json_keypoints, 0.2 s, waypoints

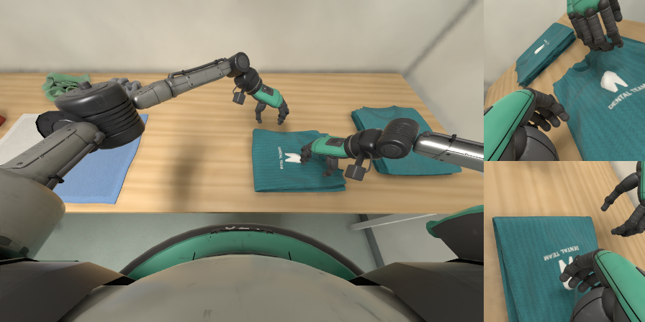R 328 -231 902, -9 -9 -99, 71 69 -13, 56, tips 15 11 124, 21 82 126, 4 82 125, -13 83 122, -28 85 109. L 515 -103 913, 0 -10 -100, 12 99 -9, 56, tips 15 -11 125, 21 -82 126, 4 -82 125, -13 -83 122, -27 -85 109. Base. Head 0 57. Camera 93 0 1356, 49 0 -87, 0 -100 0
{"right": {"points": [339.4, -220.1, 1021.2, 301.3, -257.4, 907.2, 355.3, -205.0, 897.2], "thumb": [15.4, 11.5, 124.1], "index": [21.3, 82.5, 125.6], "middle": [3.7, 82.4, 125.4], "ring": [-12.7, 82.7, 121.6], "little": [-27.8, 84.7, 109.2]}, "left": {"points": [514.6, -91.2, 1032.9, 519.1, -65.1, 909.8, 510.3, -140.3, 917.0], "thumb": [15.5, -11.0, 124.6], "index": [21.1, -82.0, 125.6], "middle": [3.6, -82.1, 125.2], "ring": [-12.7, -83.2, 121.8], "little": [-27.5, -85.0, 109.0]}, "base": [0.0, 0.0, 0.000], "head": [0.001, 1.000]}

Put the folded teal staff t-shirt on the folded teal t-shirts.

{"right": {"points": [347.1, -217.8, 1016.9, 304.1, -248.6, 902.6, 366.7, -205.5, 893.1], "thumb": [15.4, 11.6, 124.1], "index": [20.9, 81.9, 126.0], "middle": [3.7, 82.6, 125.4], "ring": [-12.6, 82.5, 121.5], "little": [-27.4, 85.0, 109.4]}, "left": {"points": [520.9, -80.0, 1031.7, 525.9, -50.5, 909.4, 515.7, -126.2, 914.6], "thumb": [15.5, -11.1, 124.6], "index": [21.1, -82.1, 125.6], "middle": [3.6, -82.2, 125.1], "ring": [-12.6, -83.3, 121.7], "little": [-27.2, -84.8, 109.7]}, "base": [0.0, 0.1, 0.000]}
